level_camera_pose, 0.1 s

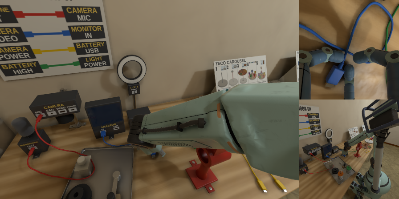R 18 480 345, 14 87 47, 96 -24 17, 17, tips 0 -18 133, 14 8 132, -14 8 132. Base. Camera 487, 0 56 83, 100 0 0
R504620336514587547596476517017t500500500i500500500m500500500 B500500500

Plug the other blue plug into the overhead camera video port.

R504620336514587547596476517021t500499500i502501501m498501501
